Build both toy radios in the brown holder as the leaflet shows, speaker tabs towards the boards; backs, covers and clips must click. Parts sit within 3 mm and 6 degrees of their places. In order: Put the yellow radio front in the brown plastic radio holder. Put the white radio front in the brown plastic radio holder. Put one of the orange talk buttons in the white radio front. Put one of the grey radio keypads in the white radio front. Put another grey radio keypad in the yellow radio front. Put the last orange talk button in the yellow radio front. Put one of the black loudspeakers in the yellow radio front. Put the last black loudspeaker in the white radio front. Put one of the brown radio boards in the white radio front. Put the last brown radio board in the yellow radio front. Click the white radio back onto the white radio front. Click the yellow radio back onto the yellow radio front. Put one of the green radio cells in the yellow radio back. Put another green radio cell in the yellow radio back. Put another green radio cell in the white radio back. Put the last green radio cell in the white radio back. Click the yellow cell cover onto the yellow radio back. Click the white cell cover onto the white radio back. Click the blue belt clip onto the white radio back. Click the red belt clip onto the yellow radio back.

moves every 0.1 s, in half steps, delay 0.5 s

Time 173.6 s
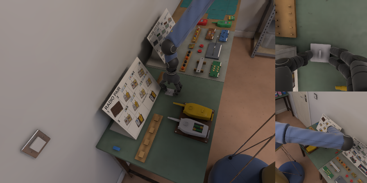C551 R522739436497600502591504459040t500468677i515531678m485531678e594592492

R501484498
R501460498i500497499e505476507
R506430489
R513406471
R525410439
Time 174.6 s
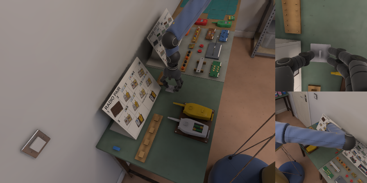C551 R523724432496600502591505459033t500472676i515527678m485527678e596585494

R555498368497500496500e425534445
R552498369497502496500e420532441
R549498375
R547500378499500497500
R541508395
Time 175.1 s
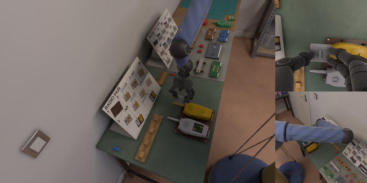C551 R535718401497600501591503459033t500472676i515527678m485527678e584586488

R532518417499500497500
R523524447
R512526472
R504518493
hold
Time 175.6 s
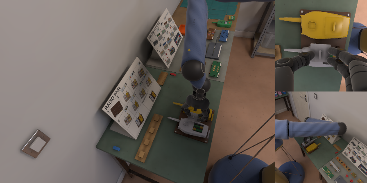C551 R549719366499600500591501458033t500472676i515527678m485527678e558597466

hold
R502498496
hold
R502504496
R502512496501500503500
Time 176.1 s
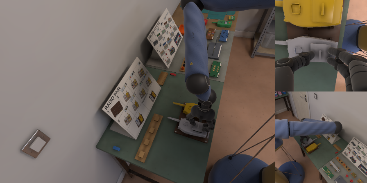C551 R552724360500600500591500458033t500472676i515527678m485527678e554603461

R502518496e504506502
R501516498e505506503
R501510498
R501510498
R501514498
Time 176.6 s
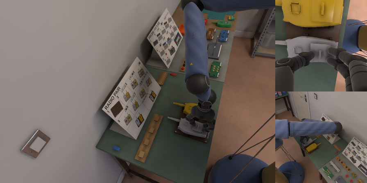C551 R552726359499600500591501458033t500472676i515527678m485527678e555605460

R501514498
R501516498
hold
R501510498
R501502498
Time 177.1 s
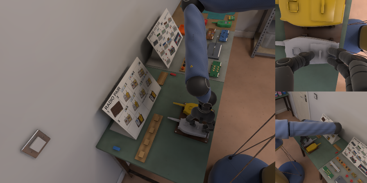C551 R552728359499600500591501458033t500472676i515527677m485527677e555605460

R501498498
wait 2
R504498497
hold
Rt500501500i500499500m500499500
Rt500497500i500503500m500503500
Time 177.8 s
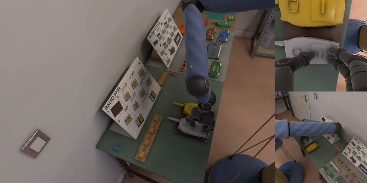C551 R552728359499600500591501458033t500472676i515528677m485528677e554605460

Rt500496501i500504501m500504501
Rt500495501i500505501
hold
R501498498t500498500
R501492498i500503500
R502488496
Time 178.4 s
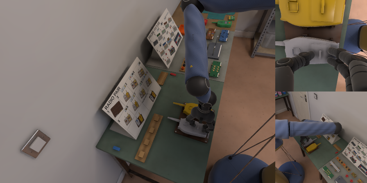C551 R552728359499600500591501458035t500471676i515528677m485528677e555605460

R502484496i500501500
R501484498t500501500i500499500
R501488498
R501492498
Ri500499500
hold
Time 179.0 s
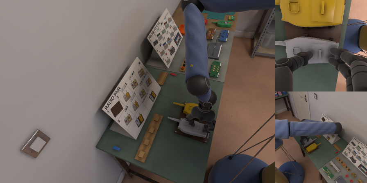C551 R552726359499600500591501458042t500467677i515532678m485531678e554605460

hold
R494478495t500506500i500495500m500494500e493478501
R479458493e476444494
R441458488i500495500e461426484
R406474481t500503499i500498499m500498499e461444475
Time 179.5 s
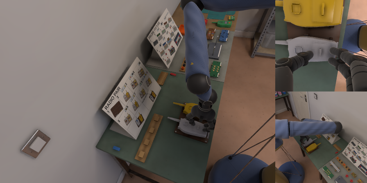C551 R552724359499600500591501458041t500468677i515531678m485531678e554603460

R384488476501498498500t500505498i500496499m500496499e466470471
R374496478t500501500i500499500m500499500e469484468
R370500478t500499501e467488463
R372500477499498502500i500500501e467492458
R373500475e467494456
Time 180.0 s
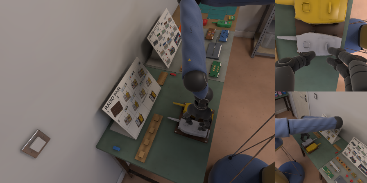C551 R543718358499600500591501458030t500474677i515526678m485525678e549594458

R372500474501498503500e465496450
R371500476e463494445
R371500476501498503500
R372500477
R372500477
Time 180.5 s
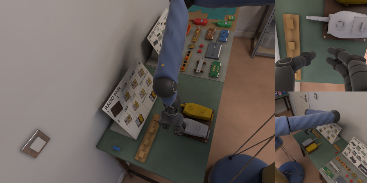C551 R507718352500600500592500460027t500474677i515525678m485524678e537588445

R372500477500498504500
R373500475e460498412
R373502475501498503500e463504402
R375504476e464510391
R389520479
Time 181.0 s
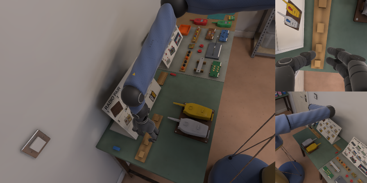C551 R473719346500600501592500461027t500474677i515524678m485524678e527588427

R408534482
R443550488502498505500
R473554495
R496544500
R503528499
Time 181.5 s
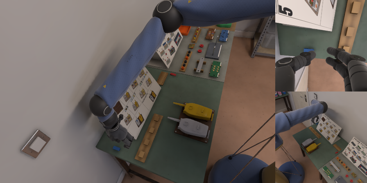C551 R443720341501600500593499462027t500474677i515524678m485524678e519588407

hold
hold
hold
hold
R503510499500502500500
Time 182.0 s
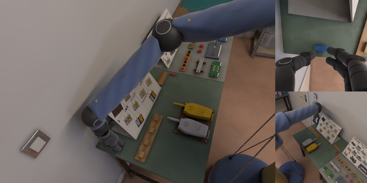C551 R432732339499600501593501463027t500474677i515524678m485524678e516597389

R503520499
R504524497
R502516496
R501508498
hold
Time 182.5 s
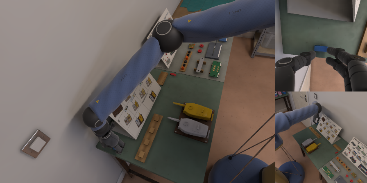C551 R432733339498600501593502463027t500474677i515524678m485524678e517598389

hold
Rt500499500
hold
Rt500504500i500495500m500496500
Rt500505500m500495500
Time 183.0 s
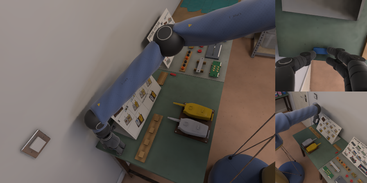C551 R432737339499600501593502462027t500475677i515524678m485524678e517601387

Rt500505500i500494500m500495500
Rt500505500i500493499m500495500
Rt500501500i500498500m500499500
Rt500504498i500496498m500499499
R504498497t500505498i500496498m500498499
R504476497
R505448498
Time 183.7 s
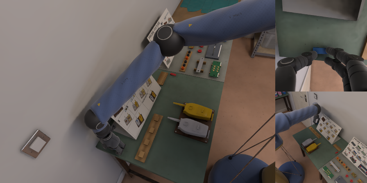C551 R432737339499600501593502462019t500478677i515521679m485519678e517601387

R521414504
R546404510
R580422519498502499500e513448597
R613456525
R632482528
R635494527500502496500
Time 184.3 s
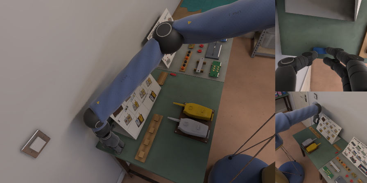C551 R432730339498600501593502462017t500479677i515522678m485516677e517595394

R635500527
R636500528500502496500e544504586
R638498529e545504582
R638498529499502497500e546506576
R637500530500502496500e546506571
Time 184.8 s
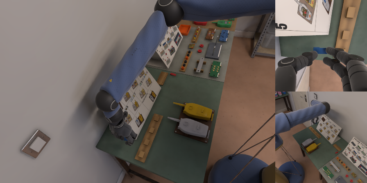C551 R454717344497600500592503461017t500479677i515522678m485516677e522586418

R636500530500502496500
R634500529
R634500529499502497500
R628502526e548512554
R616506524e543510547
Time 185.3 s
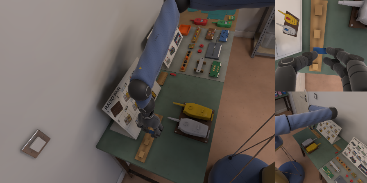C551 R492717353498600500591502459017t500479677i515522678m485516677e536587444

R592512518
R568520513
R537522506
R518522500
R504512497501500498500
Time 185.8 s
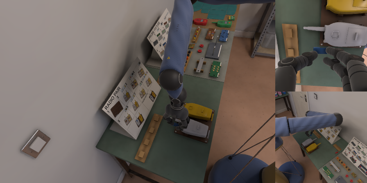C551 R526717361498600500591501458017t500479677i515522678m485516677e548589459

hold
hold
hold
R501508498501506498500
R499516497504510497500
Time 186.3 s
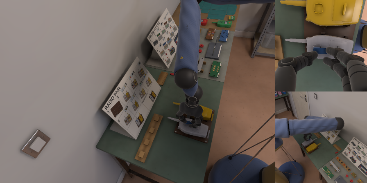C551 R538722364499600500591500458017t500479677i515522678m485516677e552594462

R500518496
R502514496
R503512499
R503514499
R503516499
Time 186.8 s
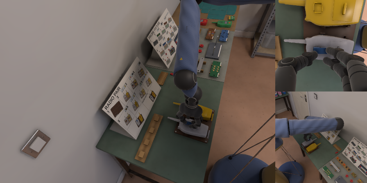C551 R538724364501600500590499456017t500479677i515522678m485516677e551595460

R503518499
hold
R504516497
R504508497
R504498497
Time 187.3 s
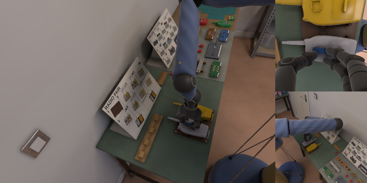C551 R538726364501600502589500454017t500480676i515522678m485516677e551596459

R504496497
hold
hold
Rt500503499i500495499m500501500
Rt500500499i500498499m500504500
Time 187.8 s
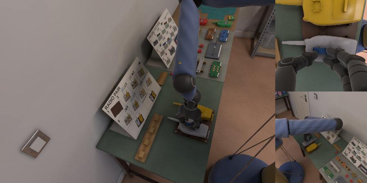C551 R538726364501600502589500454017t500480676i515523678m485516677e551596459

Rt500496500i500502500m500507501
Rt500495500i500503500m500507501
Rt500495501
Rt500496501
R501488503t500497501
R501468512m500501500e509472518
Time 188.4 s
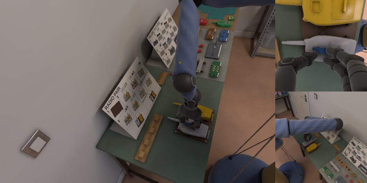C551 R538726364501600501589500454019t500479676i515521678m485518677e551596460

R499458540500502500500t500499500e527458539
R498466578t500501500
R497480611500502500500
R496492626
R493498631500502500500e606470586
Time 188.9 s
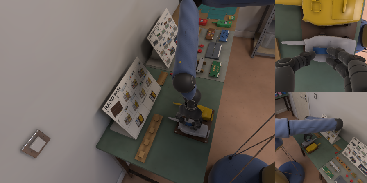C551 R538724364501600501589500454029t500473677i515524678m485524678e551594461

R492500633501504503500e605472575
R494498630e605474568
R496498631502502501500e600476559
R493498631500504500500e598480551
R493500631e592484543
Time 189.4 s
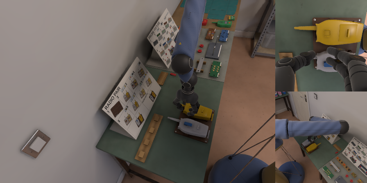C551 R537719389501600501588500453028t500474677i515524678m485524678e573585481

R495500632501504503500e588480539
R496498631
R493496631501502503500
R494498630501502503500
R497508624502504501500e549494514
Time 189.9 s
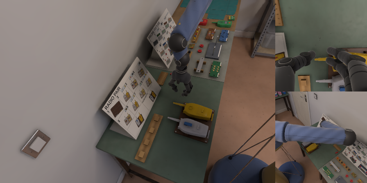C551 R535719424501600501587500450028t500474677i515524678m485524678e598579496

R496524608e528498508
R494538580502502501500
R498552546
R500548518
R502536501
